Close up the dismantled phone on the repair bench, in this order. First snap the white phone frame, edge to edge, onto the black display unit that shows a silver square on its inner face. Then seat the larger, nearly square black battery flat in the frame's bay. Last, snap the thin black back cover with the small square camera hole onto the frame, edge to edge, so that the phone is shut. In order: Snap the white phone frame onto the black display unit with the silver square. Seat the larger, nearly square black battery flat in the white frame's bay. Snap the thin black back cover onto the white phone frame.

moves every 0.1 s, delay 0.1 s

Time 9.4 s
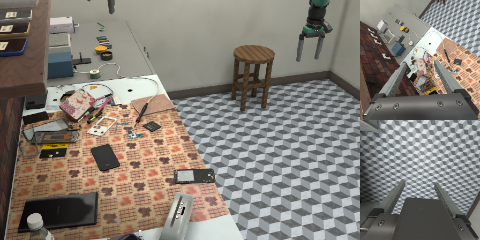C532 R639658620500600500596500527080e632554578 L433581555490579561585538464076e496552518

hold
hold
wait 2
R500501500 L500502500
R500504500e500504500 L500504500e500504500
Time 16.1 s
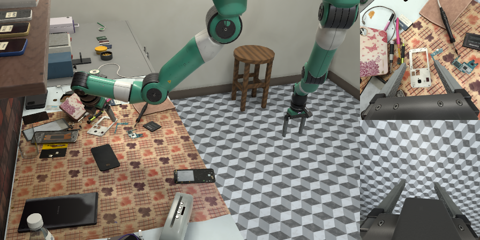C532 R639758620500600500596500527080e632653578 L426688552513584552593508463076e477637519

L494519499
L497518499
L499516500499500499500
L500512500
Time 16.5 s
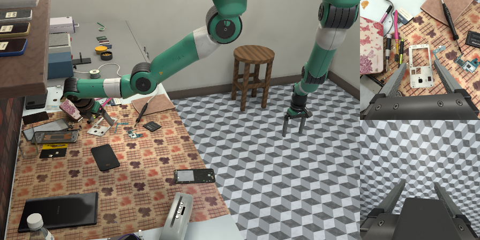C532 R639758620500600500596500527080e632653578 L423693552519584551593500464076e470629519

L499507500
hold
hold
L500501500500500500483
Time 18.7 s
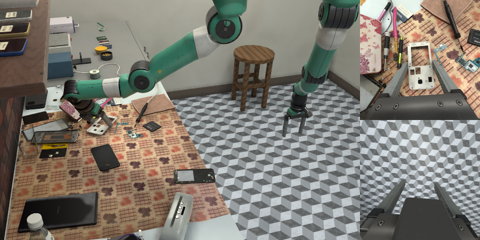C532 R639758620500600500596500527080e632653578 L423694552519584550593500464067e469628519

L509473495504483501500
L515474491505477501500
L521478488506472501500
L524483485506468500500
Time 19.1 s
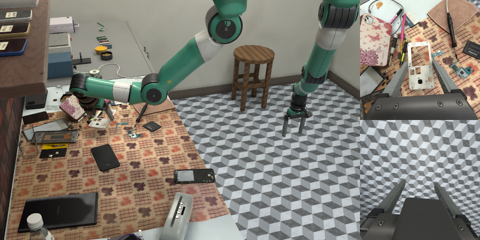C532 R639758620500600500596500527080e632653578 L426686550508583556598503482067e478638517

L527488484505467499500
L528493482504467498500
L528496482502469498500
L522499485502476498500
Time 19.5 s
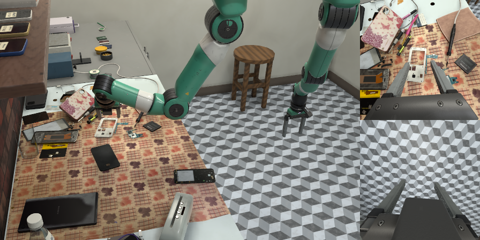C532 R639758620500600500596500527080e632653578 L434682545488580559598503517057e495651514

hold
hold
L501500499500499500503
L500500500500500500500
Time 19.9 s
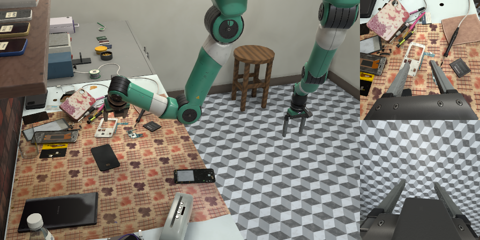C532 R639758620500600500596500527080e632653578 L438682542479580557594501533057e505655514

hold
hold
L497502502500504500517
L494505505500508500500
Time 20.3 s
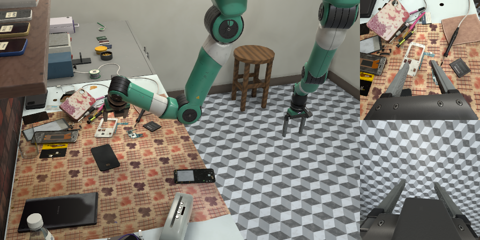C532 R639758620500600500596500527080e632653578 L438682542479580557594501533067e505655514

L490508509501512499500
L487510512501515499500
L484512513501518498500
L483513513501519499500
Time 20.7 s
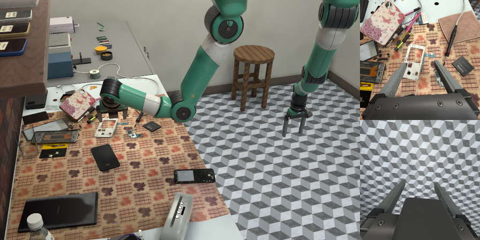C532 R639758620500600500596500527080e632653578 L435684544487579560598500521077e500653514

L484512512500519499500
L486512512500517499500
L488513510500513499500
L490515508500510499500
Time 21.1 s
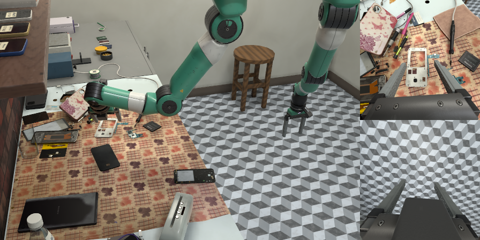C532 R639758620500600500596500527080e632653578 L430688548501579561600498501077e489648514

L493517506
L495518503
L497515501
L499512500
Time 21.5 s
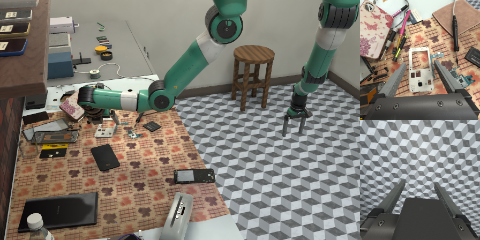C532 R639758620500600500596500527080e632653578 L428694550506579561600497494077e483643515

L499507500
hold
hold
L500500500500500501483
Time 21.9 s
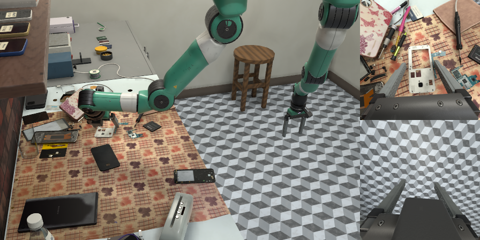C532 R639758620500600500596500527080e632653578 L428696550506579561600497494077e483643515

hold
hold
hold
hold
hold
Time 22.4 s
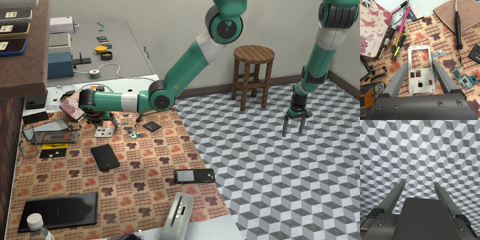C532 R639758620500600500596500527080e632653578 L428696550505579561600498494067e484644515

L500500500500500500491
hold
hold
L500492500500500501500
L501483500500499502500
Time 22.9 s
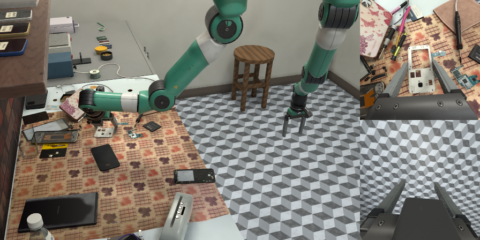C532 R639758620500600500596500527080e632653578 L428696550505579561600498494067e484644515

L504472498500493502500
L509467495501487501500
L517469491501479500500
L524475488501474499500
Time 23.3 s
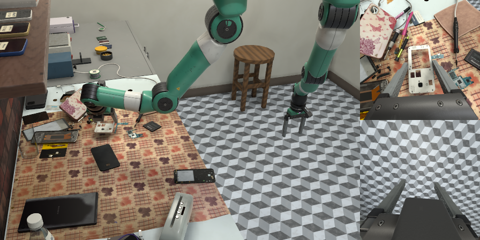C532 R639758620500600500596500527080e632653578 L428689550500579561600500500067e487646515

L529482486501471499500
L531488486501471499500
L531494485501474499500
L529497486500477500500
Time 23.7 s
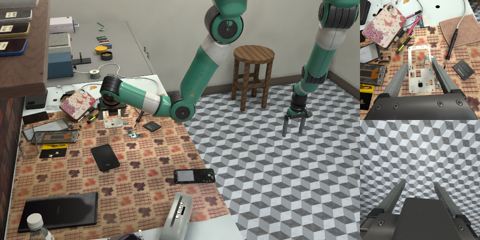C532 R639758620500600500596500527080e632653578 L436682546482579559596500528067e502654515

L526499487500480500500
L523500489500484500500
L516500492500489500500
hold
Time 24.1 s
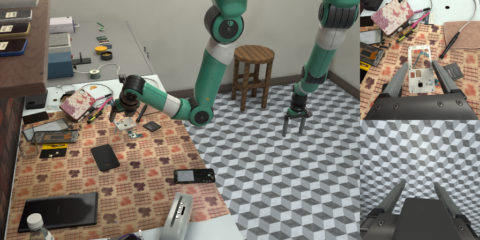C532 R639758620500600500596500527080e632653578 L445681541469579553587500550067e516659516

hold
hold
hold
hold
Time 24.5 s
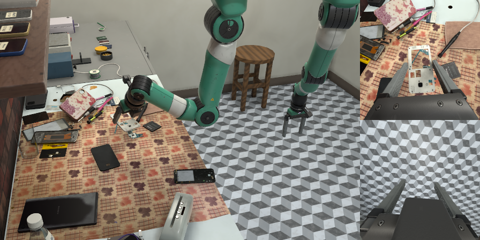C532 R639758620500600500596500527080e632653578 L447681540466579552584500554067e520659517

B501499502
B503497508
B505494518
B508491529
B511488539
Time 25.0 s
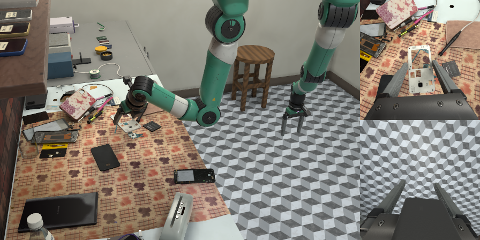C532 R637758624500600500595500530080e632653580 L448681537465579551582500557067e521659516

B515485547
B518483555
B520480563
B521478570
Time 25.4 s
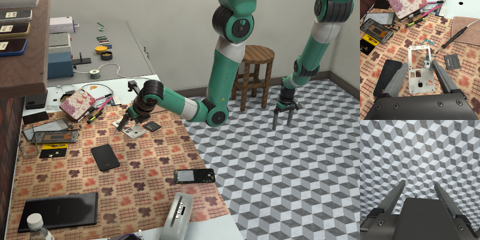C532 R628758639500600500590500543080e629653594 L453681527458579545573500568067e527659516

B523477575
B525476579
B526475583
B527474585
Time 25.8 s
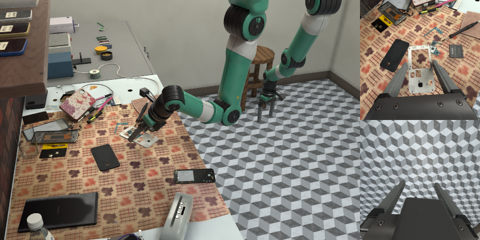C532 R610758659500600500579500562080e621653614 L463681512449579535557500582067e538659517

B527474586
B527474586
B527474584
B526475581
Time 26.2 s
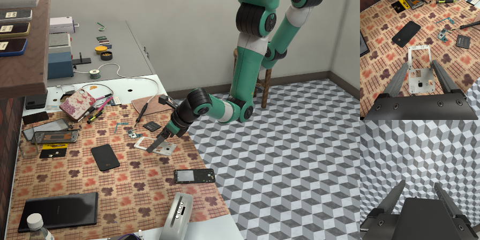C532 R585758677500600500561500579080e607653636 L478681498442579522535500594067e549659522

B524476577
B523478573
B521480567
B518482560
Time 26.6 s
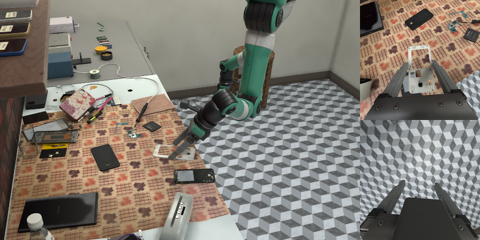C532 R559758687500600500543500591080e589653652 L494681489439579509514500599067e559659528

B515484551
B513486543
B511489534
B507492524
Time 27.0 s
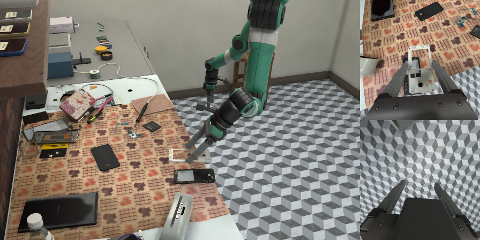C532 R542758690500600500529500596080e575653661 L505682485438579500500500600067e564659533

B504495514
hold
hold
hold
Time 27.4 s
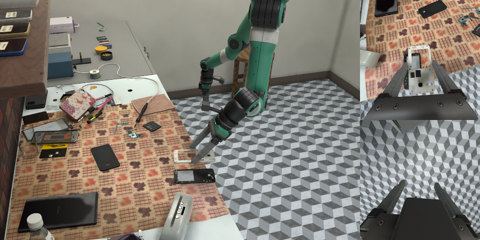C532 R537758691500600500526500597080e570653663 L508682485438579498496500600067e565659535

hold
hold
hold
L501508492
L501516484
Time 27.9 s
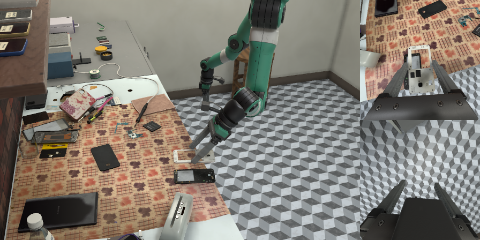C532 R538758691500600500526500597080e571653663 L508682485439579498496500600067e565659535

L501524479
L501526478499499500500
L501525484
L501523491
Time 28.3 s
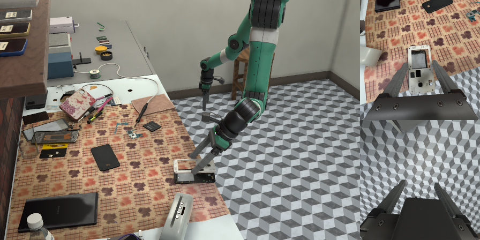C532 R538758691500600500526500597080e571653663 L508688479438579498496500600067e565659533

L501517496
L501512499
L500508500
L500507500
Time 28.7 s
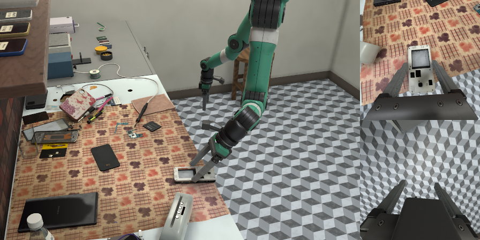C532 R538758691500600500526500597080e571653663 L508694477438579497496501600067e565659534

L500506500
L500506500
L500508500
L500509500
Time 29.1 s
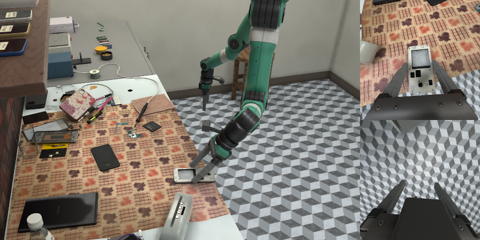C532 R537758691500600500526500597080e571653663 L508695477438578497496500600067e566659534

hold
L500509500
L500508500
hold
hold
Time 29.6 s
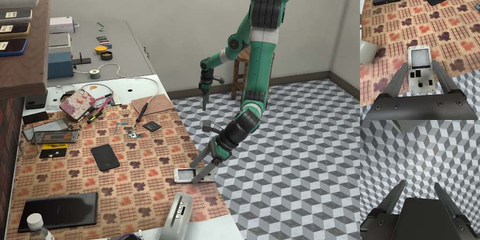C532 R537758691500600500526500597080e571653663 L508695477437578497496500600067e566659534

L500504500
L500501500500500498510
L500500500
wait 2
L500497500
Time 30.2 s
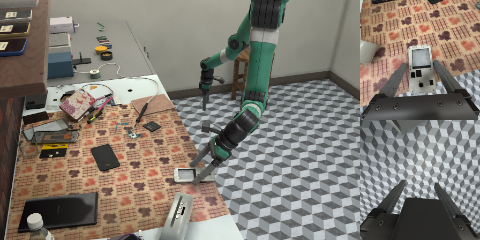C532 R538758691500600500526500597080e571653663 L508696477439579497496500600077e565659534

L500490501
L499481503
L494470510500503501500
L488465521500507501482
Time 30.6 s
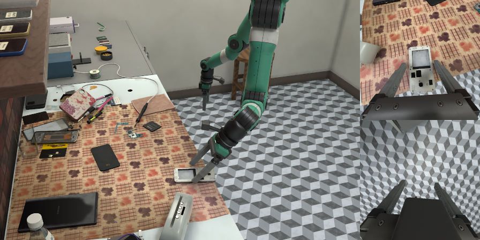C532 R538758691500600500526500597080e571653663 L508693477439579497496501600077e565659533

L479468538501513501500
L471476555502519500500
L465486567502523499500
L462494573501525499500
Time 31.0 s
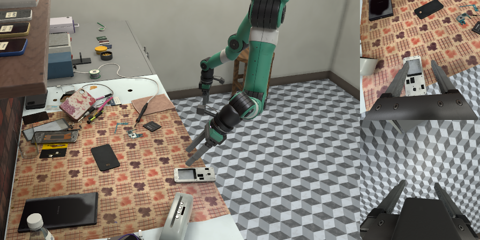C532 R538758691500600500526500597080e571653663 L503683487438579504507500600059e564659533

L461498576500527500500
L461500577500528500500
L462500577500528501500
L462500575501527501500
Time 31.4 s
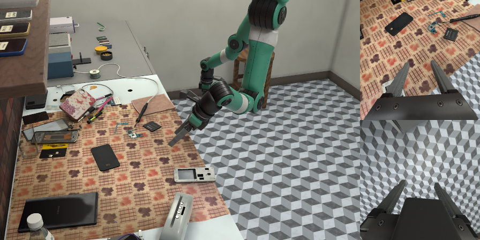C532 R538758691500600500526500597080e571653663 L491681510443579520534500594059e561659537

L464500572501525501500
L466500567501522501500
L470500560501518501500
L474501552501515501500
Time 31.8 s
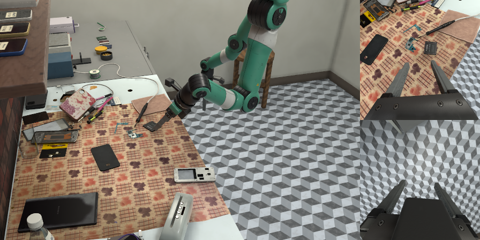C532 R538758691500600500526500597080e571653663 L480681533450579535558500581059e556659538

L478501543501512500500
L482501535500509500500
L488500523
L493500513500503501500
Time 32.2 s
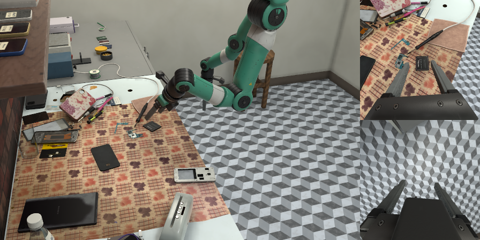C532 R538758691500600500526500597080e571653663 L473682548456579542569500572059e551658539

hold
L499500501
hold
hold
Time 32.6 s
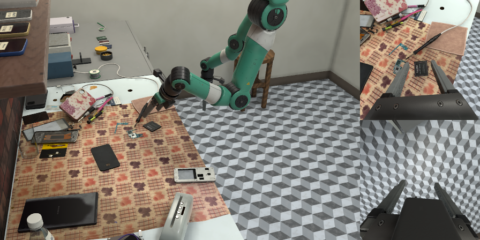C532 R538758691500600500526500597080e571653663 L471682551457579544571500570059e550657540

L500510500
L499520501
L498528502
L498530502501501500500
L499527501
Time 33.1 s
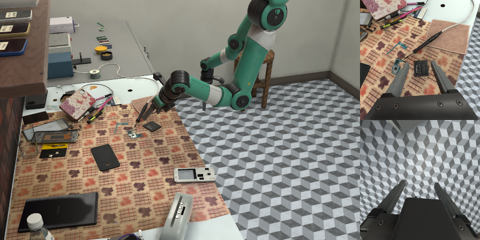C532 R538758691500600500526500597080e571653663 L471686551457579544571500570059e551658540

L500523500
L500517500
L500512500
L500507500
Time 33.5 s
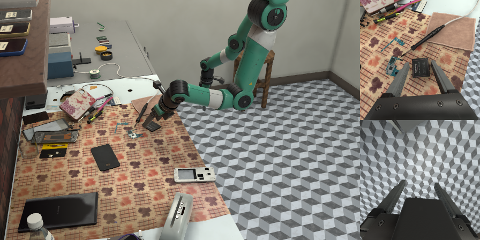C532 R538758691500600500526500597080e571653663 L471694551457578545572499570059e553658541

L500504500
hold
L500501500499500500487
hold
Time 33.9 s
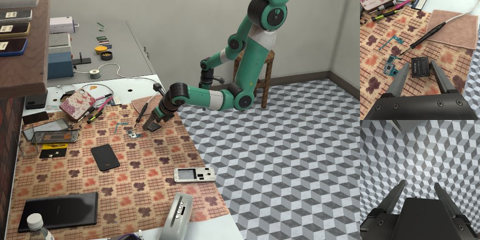C532 R538758691500600500526500597080e571653663 L471696552457578545572500570059e553658541

hold
hold
hold
hold
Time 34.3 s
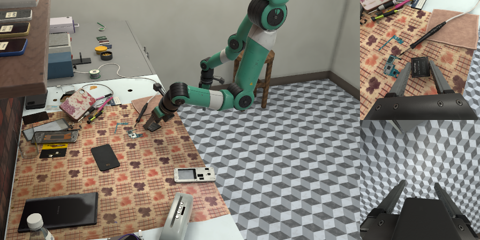C532 R538758691500600500526500597080e571653663 L471696552457579544572500570049e553658541

L500500500500500500496
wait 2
L500490500
L501481498501499500500
L504469491500497500500
L508463480500494501500
L516466463500488500500
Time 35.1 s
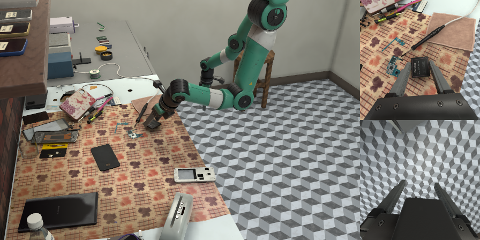C532 R538758691500600500526500597080e571653663 L471691551456579544571500570049e553658541

L523474447500482499500
L529486434500477498500
L532493428500474498500
L534498424500472498500
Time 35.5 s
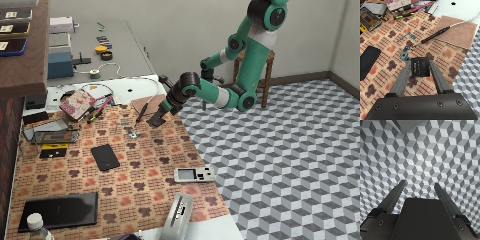C532 R538758691500600500526500597080e571653663 L477682537450579536559500581049e555659539

L535500423500472499500
L535501423500472500500
L535501424499473500500
L533501428499475500500
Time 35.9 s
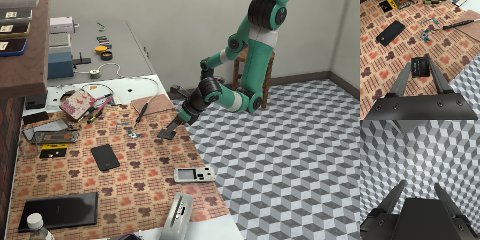C532 R538758691500600500526500597080e571653663 L487681513442579521533499594049e560659537

L531501432499478500500
L528501440499482500500
L525501447499485500500
L521501456499488499500
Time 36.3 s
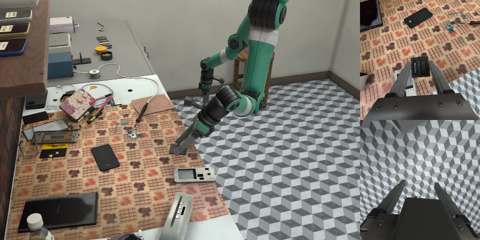C532 R538758691500600500526500597080e571653663 L496681492439579506509499600049e562659533

L517501464500490499500
L511500476
L506500487
hold
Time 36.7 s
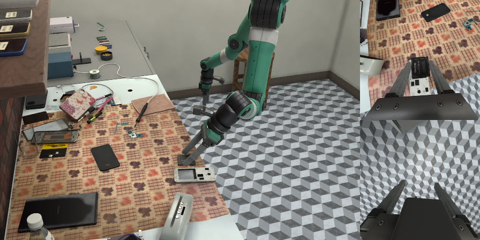C532 R538758691500600500526500597080e571653663 L502682479439579499497499600049e562658529

hold
hold
hold
L500508500501500499500
L500516500503499497500
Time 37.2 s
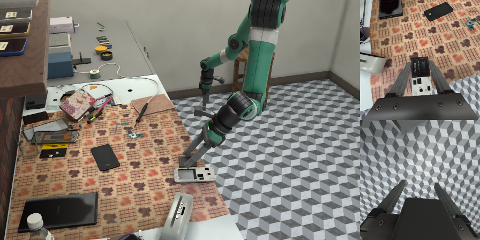C532 R538758691500600500526500597080e571653663 L503682478439579498496499600049e562658528

L500522500504499496500
L500523500504499496500
L500520500
L500517500
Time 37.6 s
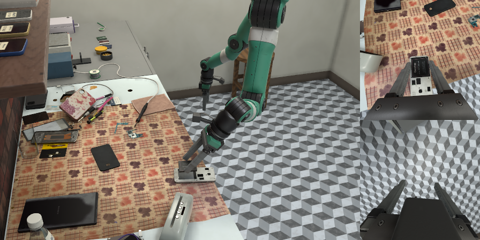C532 R538758691500600500526500597080e571653663 L503687478442581501495496600049e562658528

L500513500
L500511500
L499508500
L499506500
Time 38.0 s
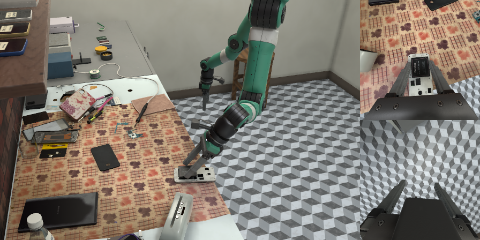C532 R538758691500600500526500597080e571653663 L503692478443582501495495600049e562658529

L499503499
L499502498
L499501498498500501500
L499501499497500503500
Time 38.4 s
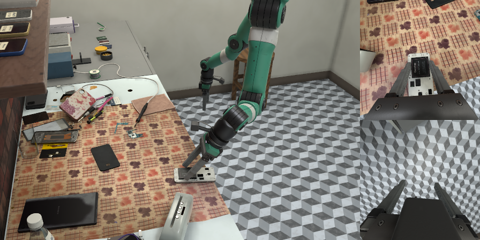C532 R538758691500600500526500597080e571653663 L502694478443582501495495600049e562658529

L500502500495500504500
L501503501495500505500
hold
hold
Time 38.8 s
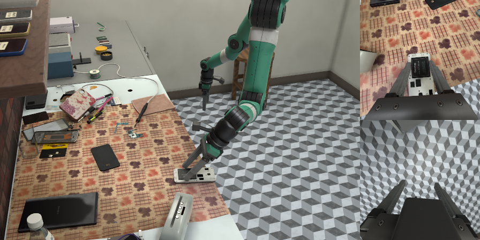C532 R538758691500600500526500597080e571653663 L502694477440580498495499600049e563659531

hold
hold
L500501500500500500510
L500501500500500500508
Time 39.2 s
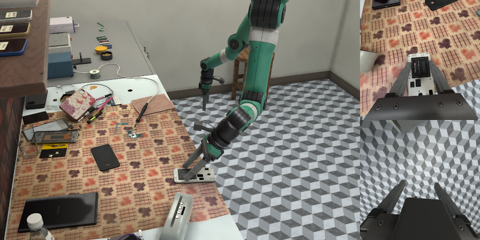C532 R537758691500600500526500597080e571653663 L502694477438578497495500600049e564659533

hold
hold
L500500501
L500492501
L498483502500501500500
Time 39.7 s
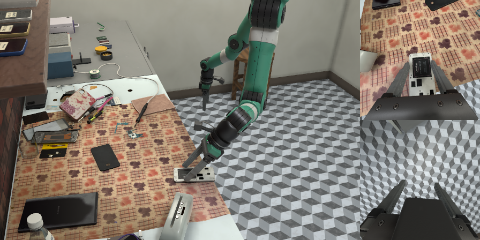C532 R537758691500600500526500597080e571653663 L502694477438578497495500600057e564659533

L491472506499506500500
L482467511499513500522
L469470520500523500500
L458477528500531500500
